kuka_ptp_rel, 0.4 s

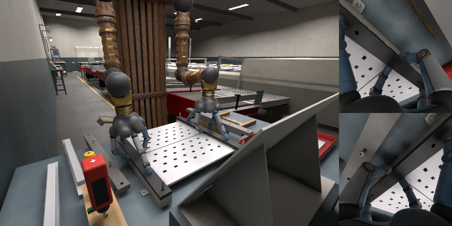R joints -1 8 4 91 5 -100 -102, 591 -235 54, -2 10 -99, -18 98 11, 34, tips 0 -26 178, 134 0 166, 0 27 178, -134 0 167. L joints -1 -2 -9 103 1 -99 -70, 518 159 55, 2 -2 -100, -18 98 -3, 33, tips 0 27 179, 138 0 163, 0 -26 177, -134 1 168. Torso joints 573. Base. Camera 1144 -320 420, -86 38 -33, 40 92 0

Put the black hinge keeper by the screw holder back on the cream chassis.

R: PTP_REL {A1 0.07, A2 -0.05, A3 0.04, A4 -0.09, A5 0.00, A6 0.12, A7 -0.11}
R: GRIP(34.6)
R: SET_thumb({thumb_x 0.0, thumb_y -23.3, thumb_z 12.3})
R: SET_index({index_x 5.8, index_y 0.0, index_z -4.1})
R: SET_middle({middle_x 0.7, middle_y 32.6, middle_z 19.6})
R: SET_ring({ring_x -6.0, ring_y 0.1, ring_z -4.2})
L: PTP_REL {A1 0.00, A2 -0.01, A3 0.00, A4 -0.01, A5 0.03, A6 0.05, A7 0.12}
L: GRIP(34.2)
L: SET_thumb({thumb_x 0.0, thumb_y 24.9, thumb_z 13.9})
L: SET_index({index_x 7.1, index_y -0.3, index_z -5.7})
L: SET_middle({middle_x 0.0, middle_y -33.0, middle_z 19.7})
L: SET_ring({ring_x -3.9, ring_y 1.6, ring_z -3.1})
